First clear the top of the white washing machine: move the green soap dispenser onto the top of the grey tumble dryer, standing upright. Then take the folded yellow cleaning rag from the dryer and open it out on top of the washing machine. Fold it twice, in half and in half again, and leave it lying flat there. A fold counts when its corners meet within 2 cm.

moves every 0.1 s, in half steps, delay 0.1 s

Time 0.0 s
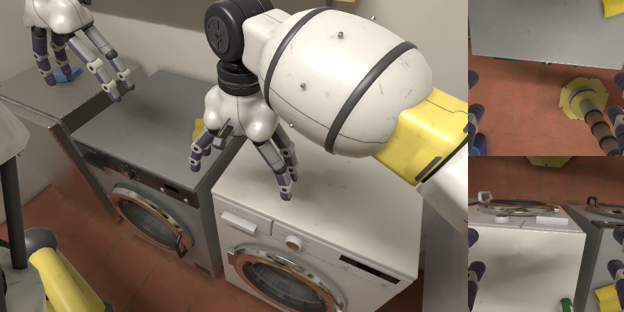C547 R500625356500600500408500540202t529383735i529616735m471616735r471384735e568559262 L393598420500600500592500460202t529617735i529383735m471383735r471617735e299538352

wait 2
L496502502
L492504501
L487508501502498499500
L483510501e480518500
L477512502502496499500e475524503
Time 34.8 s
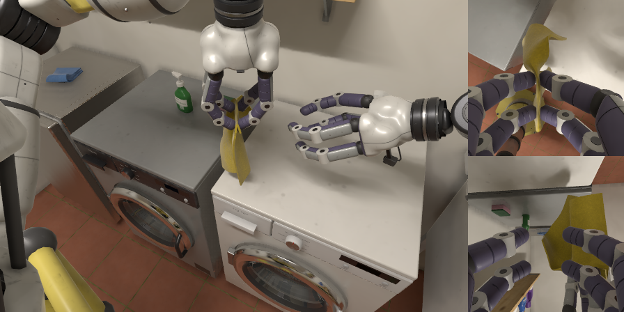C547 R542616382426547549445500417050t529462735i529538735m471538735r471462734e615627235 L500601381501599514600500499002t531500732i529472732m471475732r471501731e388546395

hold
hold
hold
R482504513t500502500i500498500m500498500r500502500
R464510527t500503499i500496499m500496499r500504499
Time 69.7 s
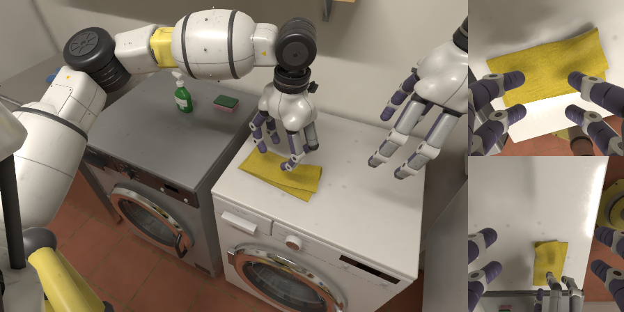C547 R590613365485598509452500412149t529413734i529587735m471588735r471412734e594578251 L530648394499600503571502430064t530545735i529455735m471455735r471545735e414578406

L511502510495472498500
L506502508497480497500
L503502503499490498500
hold
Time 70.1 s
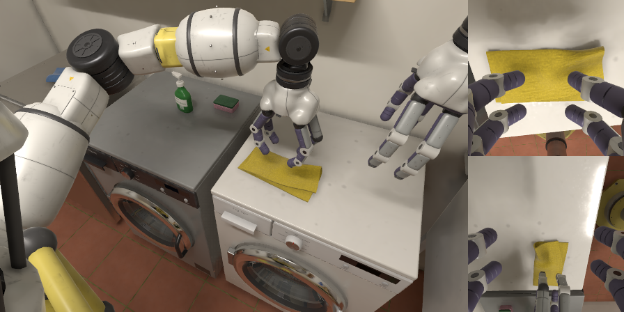C547 R590613365485598509452500412149t529413734i529587735m471588735r471412734e594578251 L532649396500600499581500442064t530545735i529455735m471455735r471545735e415579407

hold
hold
L518504501498500505500
L539508500497500512500
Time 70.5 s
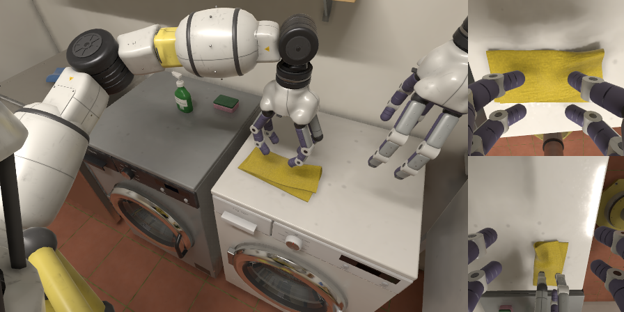C547 R590613365484598509452500412149t529413734i529587735m471588735r471412734e594578251 L532649396500600500581500442064t530545735i529455735m471455735r471545735e417579406

L563516498494502520500
L572520499495502524500
L564524496496502521500
L548528494500502515500
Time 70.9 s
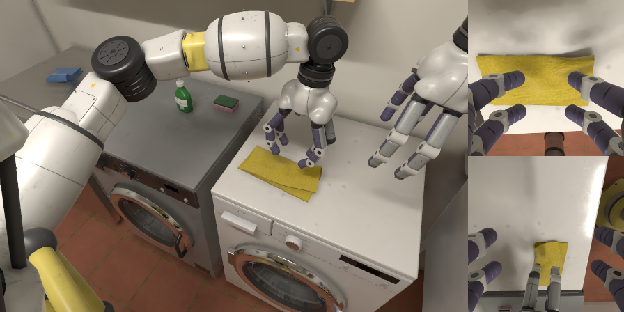C547 R590613365484598508452500412149t529413734i529587735m471588735r471412734e594578251 L543652396486599494580508441064t530545735i529455735m471455735r471545735e441583395

L524528496
L508528499504500500500
L500522500
L499518498
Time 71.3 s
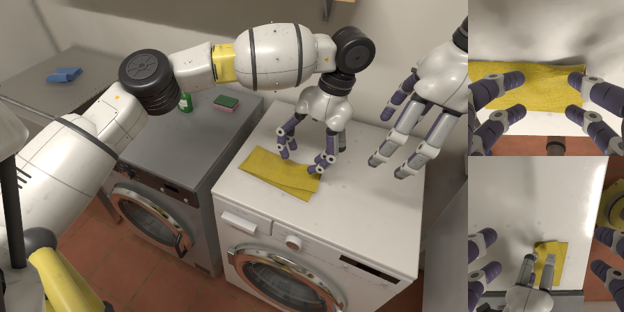C547 R590613365485598509452500412149t529413734i529587735m471588735r471412734e594578251 L548657395481598494579512440065t530545735i529455735m471455735r471545735e447586392

L496516495
L494514492
L490514487
L488516483e484496509
